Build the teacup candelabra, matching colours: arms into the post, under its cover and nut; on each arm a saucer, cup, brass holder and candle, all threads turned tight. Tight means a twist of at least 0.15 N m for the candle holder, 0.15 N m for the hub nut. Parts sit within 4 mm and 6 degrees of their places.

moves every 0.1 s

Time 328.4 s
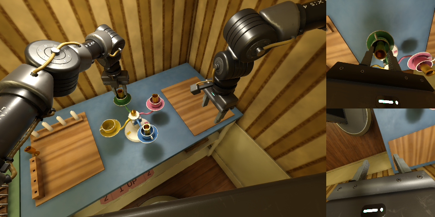C553 R543614329500600500462500592070e599521329 L446642379500600500599500513039e436556321

L499500500500444500500e500500500
L499500500500445500500e500501500
L500499500500444500500e499499500
L500500500500444500500e499499500
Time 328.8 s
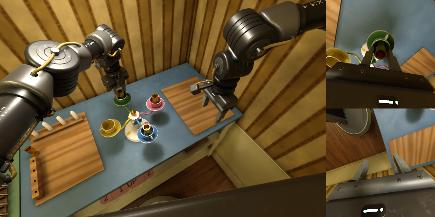C553 R543614329500600500462500592070e599521328 L446642379500600500559500581039e436556321

L500500500500445500500e499499500
L500500500500445500500e500499500
L500500500500445500500e500500500
L500500499500444500500e500502500
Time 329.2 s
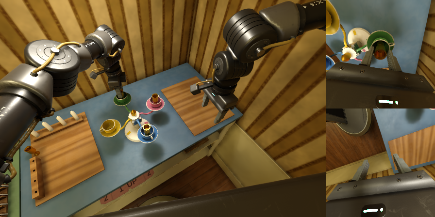C553 R543614329500600500462500592070e599521329 L446642380500600500482500598039e436556321

L500500499500445500500e501502501
L500499500500445500500e501500500
L500500500500445500500e501500500
L500500500500444500500e501500500
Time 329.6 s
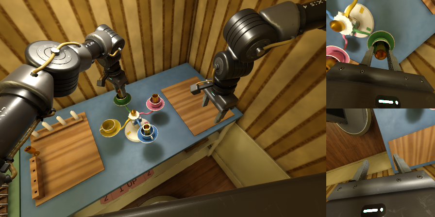C553 R543614329500600500462500592070e599521329 L446642379500600500416500555039e436557321

L500500500500444500500e500499499
L500499500500445500500e500498500
L500499500500445499500e499500500
L500500499500457499500e499502501
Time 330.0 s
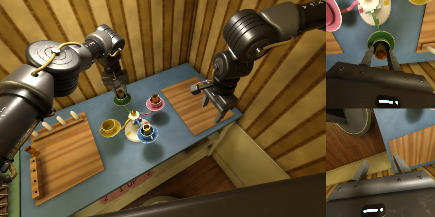C553 R543615329500600500462500592070e599521329 L446643379500600500402500478039e436557321

L499501499500478500500
hold
hold
L500499500500501500461
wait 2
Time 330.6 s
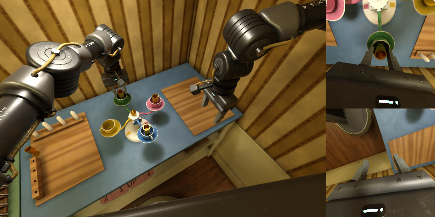C553 R543615329500600500462500592070e599521329 L446642379500600500405500468039e436557321

hold
hold
hold
hold
hold
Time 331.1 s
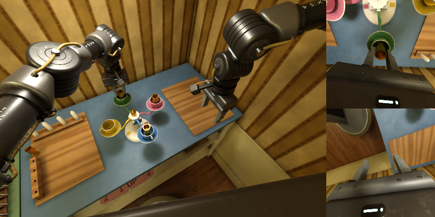C553 R543615329500600500462500592070e599521329 L446642379500600500405500468030e436557321

L500500500500512500500
L500500500500534500500
L500500500500551500500
L500500500500556500500e492485501
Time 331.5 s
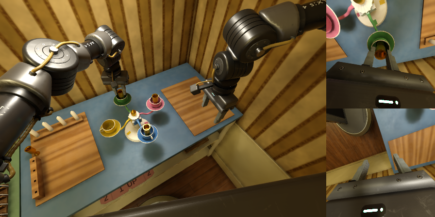C553 R543615329500600500462500592070e599521329 L446643380500600500401500510030e434555321

L500500499500556500500
L500500499500557500500e497493500
L500500499500557500500e500500500
L500500500500556500500e502502500
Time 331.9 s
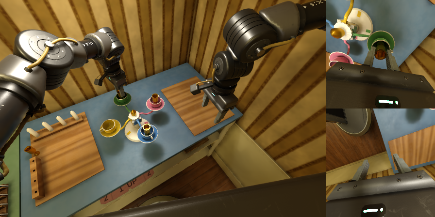C553 R543614329500600500462500592070e599521329 L446642379500600500440500580030e433551321

L500500500500556500500e502501500
L501500499501557500500e499502500
L501500499501557500500
L500501499500557500500e500500500
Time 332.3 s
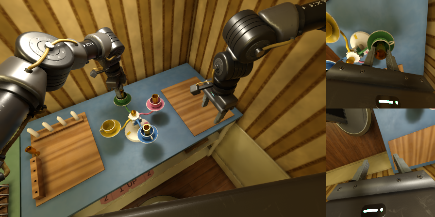C553 R543615329500600500462500592070e599522329 L446643379500600500519500598030e433552321

L500501500500557500500e501501499
L501500499500557500500e501503500
L501500499500558500500e501500500
L500500499500557500500e500500500
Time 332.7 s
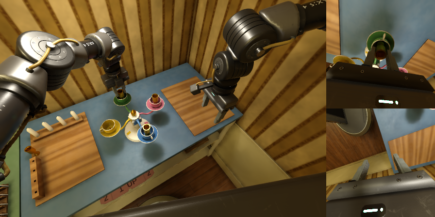C553 R543614329500600500462500592070e599521329 L446642379500600500586500552030e433551321

L500500499500557500500e499499500
L500500499500557500500e500499500
L500500499500557500500e501502500
L500501499500556500500e501501500
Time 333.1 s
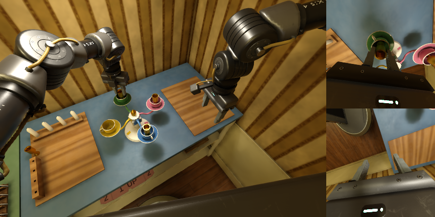C553 R543614329500600500462500592070e599521328 L446643379500600500596500471030e433552321

L500501499500557500500e500500501
L500500499500557500500e500499501
L500500499500557500500e500500499
L500500500501557500500e498501500
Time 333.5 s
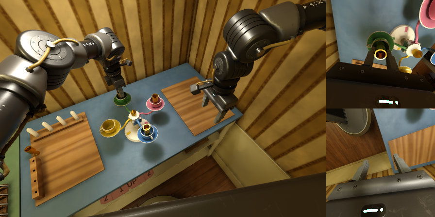C553 R543615329500600500462500592070e599521329 L446643379500600499544499410030e433551321

L500500500501557500500
L500501500500557500500
L500500500500558500500
L501500500500558500500
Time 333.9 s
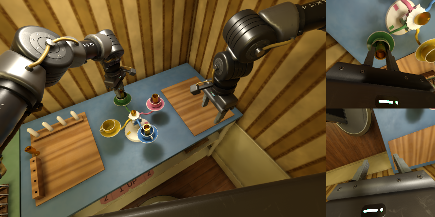C553 R543615329500600500462500592070e599521329 L446643380500600500463500407030e433548321

L500500499500545500500
L500500499500522500500
hold
hold
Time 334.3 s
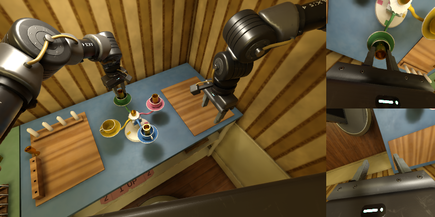C553 R543615329500600500462500592070e599521329 L446643379500600500429500430030e433545321

L500500499500499500510
L500500499500500500509
hold
hold
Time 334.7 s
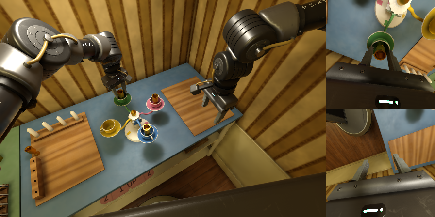C553 R543615329500600500462500592070e599521329 L446643379500600500429500430039e432545321

L500499501500496500500
L500499501500476500500
L500500500500456500500
L500501500500446500500
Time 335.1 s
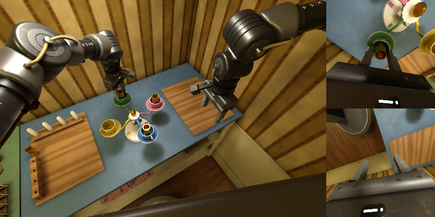C553 R543615329500600500462500592070e599521329 L446643379500600500465500406039e432547321

L500500500500444500500
L499500500500443500500
L499500499499443500500
L500500499499444500500
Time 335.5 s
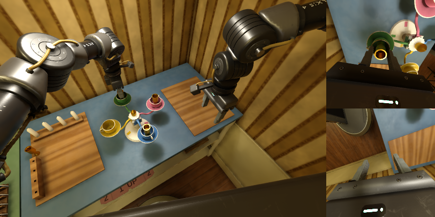C553 R543615329500600500462500592070e599521329 L446643379500600500546499411039e433553321

L501500500500443500500e509516499
L500500500500444500500e506511499
L500500499500444500500e503506500
L500499500500444501500e503500500
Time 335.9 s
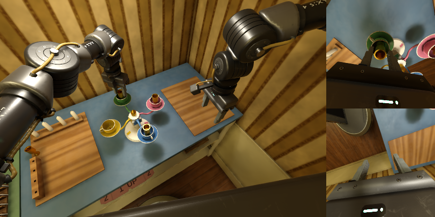C553 R543615329500600500462500592070e599521329 L446643379500600500596500474039e435557321

L499500500500443500500e500500500
L500500500500443500500e500499500
L500500500500444500500e500500500
L500500499499443500500e502500500
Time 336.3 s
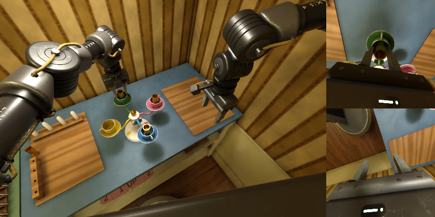C553 R543615329500600500462500592070e599521329 L446643379500600500585500553039e436557321

L499499500500443500500e500500500
L500499500500443500500e500500500
L500500500500444500500e500499500
L500500500500443500500e499499500
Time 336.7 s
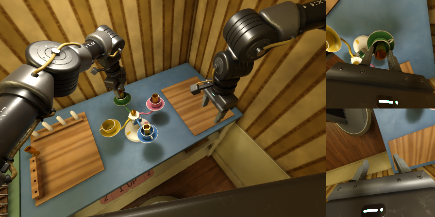C553 R543614329500600500462500592070e599521329 L446643379500600500517500598039e436557321

L500500500500443500500e500500500
L500500499500443500500e500501500
L500500499500443500500e500501500
L500500500500443500500e500499500
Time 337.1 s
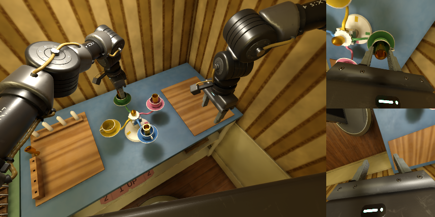C553 R543614329500600500462500592070e599521329 L446643379500600500438500579039e436557321

L500500500500448500485e499498499
L500499500500467500500
L499500499500487499500
L500500499
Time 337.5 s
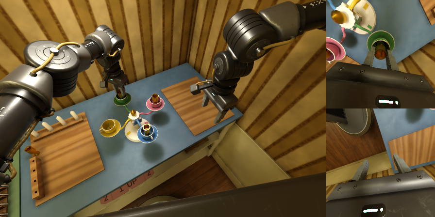C553 R543615329500600500462500592070e599521329 L446643379500600500413500548031e435557321

L500500499500503500500
L501499500500521500500
L501498500500541500490
L500498499500551500500
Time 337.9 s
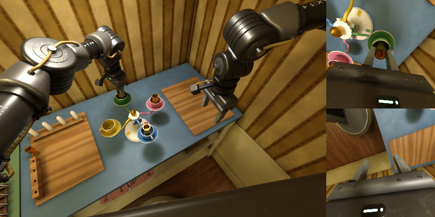C553 R543615329500600500462500592070e599521329 L446643379500600500438500579031e434555321

L499497499500552500500
L499497499500552500500
L499496499500551500500e499495500
L499496499500552500500e501500500
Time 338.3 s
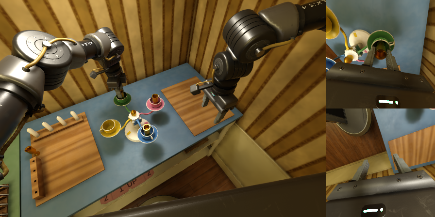C553 R543615329500600500462500592070e599522329 L446643379501600500510500600031e432552321

L499496500500553501500e502499500
L499497500500553501500e502498500
L499496500500553500500e501498501
L499496500500552500500e500496500
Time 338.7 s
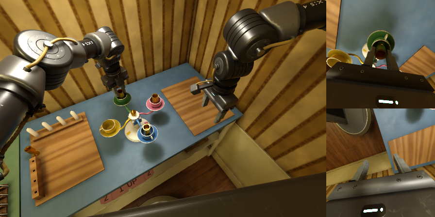C553 R543614329500600500462500592070e599521328 L446642379500600499576500565031e432551321

L499497500501550500500e498498500
L500498499501532500500
L499498499500513500500
hold
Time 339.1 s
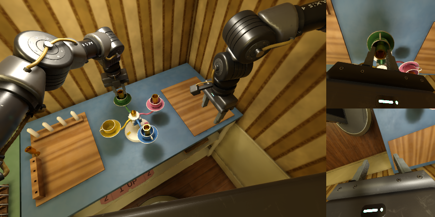C553 R543615329500600500462500592070e599522329 L446642379500600500595500532030e432552321

hold
L500498498500501500512
hold
hold
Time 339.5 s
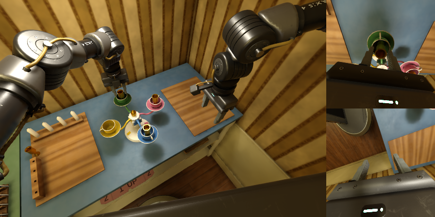C553 R543615329500600500462500592070e599522329 L446642379500600500595500532042e432551321

L499499499
L500498500500500500500
L500483500500497500500
L497467498500493500500
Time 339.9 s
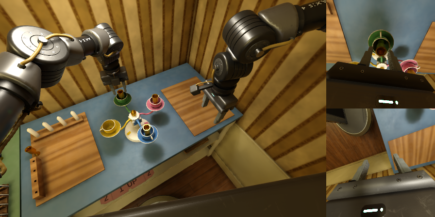C553 R543615329500600500462500592070e598522328 L445637379500600500594500535042e431549321

L480469488500484500500
L462482477500475500506
L451493473500471500500
L449497472499472499500
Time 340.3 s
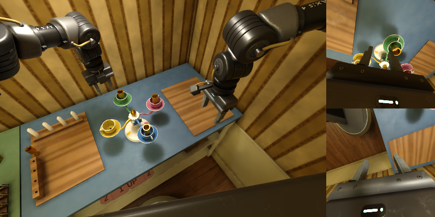C553 R543615329500600500462500592070e599522329 L430630371500600501576500565048e410541318

L449499471499472499500
L451500471499472500500
L452500472500473500500e453494475
L451500472500473500500e457491473
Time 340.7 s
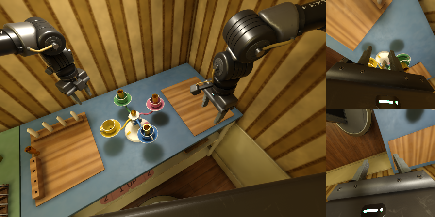C553 R543615329500600500462500592070e599521329 L408630359500600501544499590048e386540308

L450499471499473500500e457495470
L450500471499473500500e461500470
L450500472499473500500
L450500471500473500500
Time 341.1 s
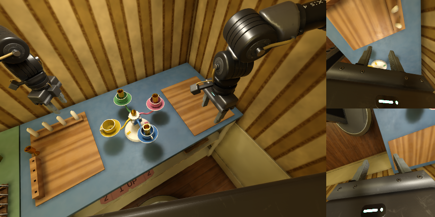C553 R543614329500600500462500592070e599521328 L387629347500600500505500600048e369539295

L451499472500473500500e468500466
L450500472500473500500e473496467
L450500472500473500500e476498468
L450501471499473500500e477502467
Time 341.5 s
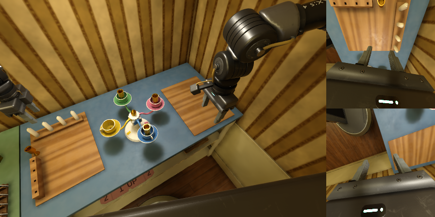C553 R543614329500600500462500592070e599521329 L366629335500600500466500594048e356539281

L451502472499472500500e480505469
L451506472500470500500e482509470
L454515474500468501500e485512474
L458525476500466501500e489516480
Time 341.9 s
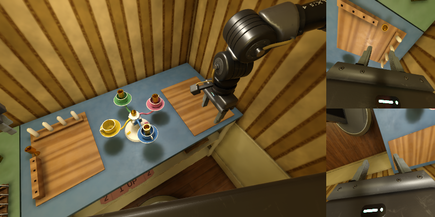C553 R543615329500600500462500592070e599521329 L346634324500600500428500569048e349542268

L468537482500465500500
L480547489500466500500
L491553496500469500500
L498554499500473500500
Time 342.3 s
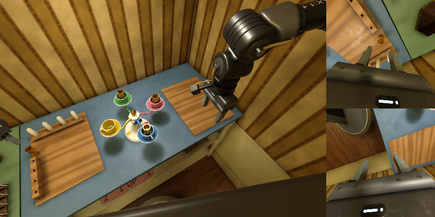C553 R543614329500600500462500592070e599521329 L338655319501600500404501527048e348553266

L500547500500478501500
L501536500500483501500
L501521500500490500500
hold
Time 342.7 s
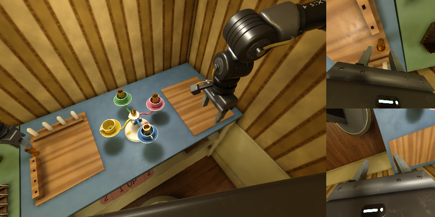C553 R543614329500600500462500592070e599521329 L338668319500600499400500506048e351564270

hold
hold
hold
L499509500
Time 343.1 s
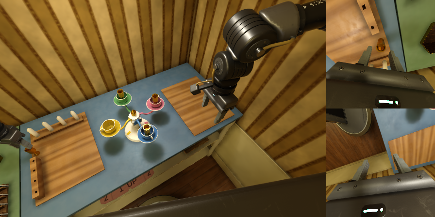C553 R543615329500600500462500592070e599521329 L338668320500600500400500507048e351564270

L499518500
L500522500
L500520500501500500500
L500514500
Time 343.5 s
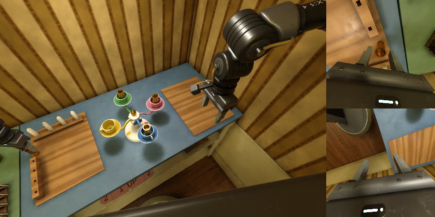C553 R543615329500600500462500592070e599521328 L338677319500600500400500507048e353569272

L501508500
hold
L500501500
L500500500500500500460
L500500500500500500460
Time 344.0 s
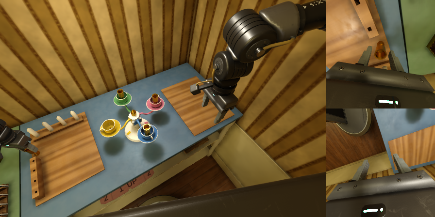C553 R543615329500600500462500592070e599521329 L338678320500600500400500507048e353571273

L500500500500500500460
hold
L500500499500500500467
hold
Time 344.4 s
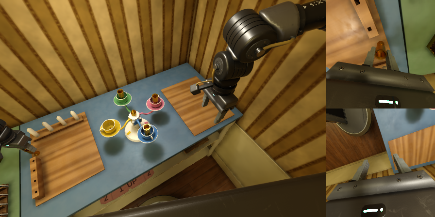C553 R543615329500600500462500592070e599521329 L338678320500600500400500507030e353571273

hold
hold
L500485500
L500468500
L500454501500501500500
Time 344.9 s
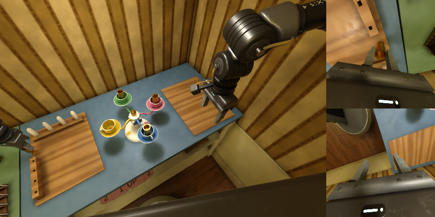C553 R543615329500600500462500592070e599521328 L338672319500600500400500507030e351566270

L502448500e489468489
L506445500499502500500e491468490
L512447502499503500500e494470491
L525455505500503500500
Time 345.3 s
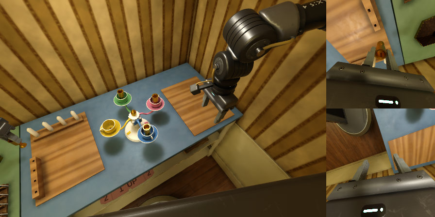C553 R543614329500600500462500592070e599521329 L340649320500600500400500510030e347553265

L538465508500503500500
L548475510500503499500
L553484511499503499500e508486517
L555489511499503500500e512487523
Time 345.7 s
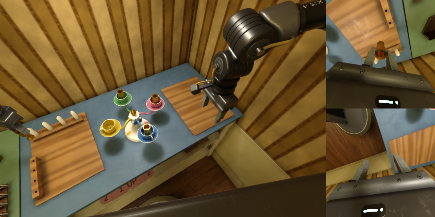C553 R543614329500600500462500592070e599521329 L359638324500600500401500514030e348547268

L555492511500503500500e512489523
L555494510500503499500e515490525
L555494511500502499500e519488529
L555494510500502499500
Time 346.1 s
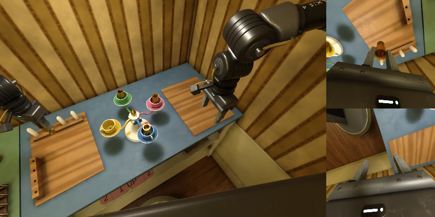C553 R543614329500600500462500592070e599521329 L382635328500600500402500518030e355542279

L556493511500503500500
L556494511500503500500e526492532
L555494511500503499500e530487532
L554493511e534489532
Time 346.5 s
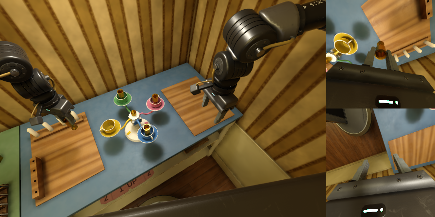C553 R543615329500600500462500592070e599521329 L405633332500600500402500522030e366539292

L555493510500502500500e535494531
L555493510500503500500e538495530
L553494510500503499500
L547494510500502499500
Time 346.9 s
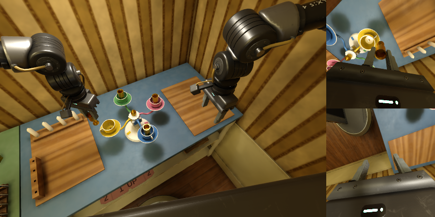C553 R543614329500600500462500592070e599521329 L429630337500600500403500525030e382537305

L537496507500502500500
L521498504
hold
hold
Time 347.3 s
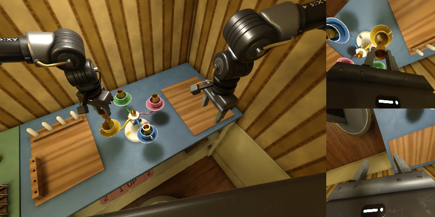C553 R543615329500600500462500592070e598521329 L439629339500600500404500527030e390537310

hold
hold
hold
L500508496500484500500
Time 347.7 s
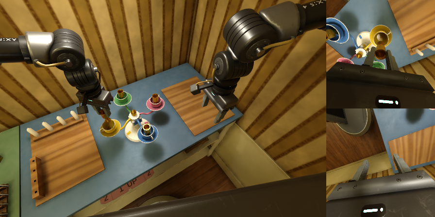C553 R543614329500600500462500592070e599521329 L439629339500600500404500527030e390537310

L498516492500470500500
L497521492500472500500
L498520496500483500500e500512501
L500516498500493500500e503508502
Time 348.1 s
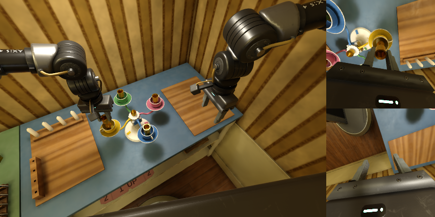C553 R543614329500600500462500592070e599521329 L438637336500600500400500492030e389543310

L501511499500498500500e501506501
L501507500e500506500
L500505500
L499503500
